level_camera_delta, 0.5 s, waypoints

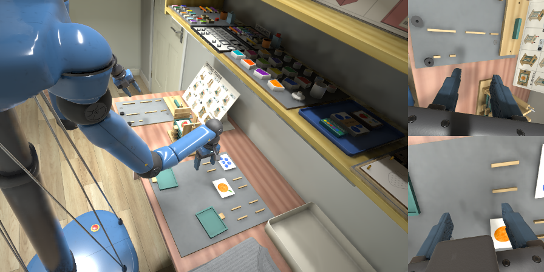R 148 861 823, 0 100 0, 86 0 51, 78. L -250 744 1174, 45 85 29, 82 -52 25, 46. Base. Camera 954, 11 64 76, 99 -17 0

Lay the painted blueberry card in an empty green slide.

R616532447500495499500 L500500500 B500500500
